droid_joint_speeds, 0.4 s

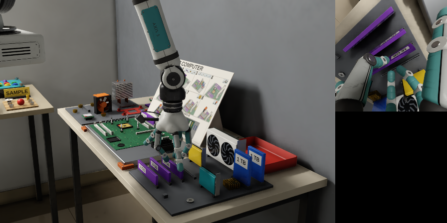R joints 34 61 100 0 19 -25, 472 -279 66, 0 0 -100, 99 -15 0, 23, tips 0 -20 147, 112 -36 130, 12 16 146, -11 16 147, -112 -36 130. Torso joints 862. Base. Camera -219 -1173 555, 58 76 -29, 80 -60 0

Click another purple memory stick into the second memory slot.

[0.01, 0.09, -0.06, 0.05, -0.02, -0.04, 0.96, 0.000, 0.021, 0.000, -0.002, 0.002, 0.002, -0.011, -0.014, -0.001, 0.011, -0.017, 0.001, 0.002, 0.002, 0.002, 0.000, 0.000, 0.000, 0.000]
